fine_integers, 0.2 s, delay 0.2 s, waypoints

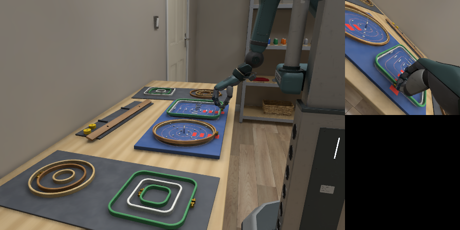R 4 420 50, -2 3 -100, -7 100 3, 0, tips 16 41 123, 21 51 122, 4 56 124. Base. Camera -1109 362 400, 91 23 -34, 25 -97 0
386,42013,4956,1050,-31171,-427,0,1562,4082,12330,2119,5084,12232,440,5558,12375,0,0,0

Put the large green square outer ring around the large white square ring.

380,41918,4042,1039,-31223,-332,613,1541,3518,12367,2068,6010,12445,437,6147,12482,8,0,4
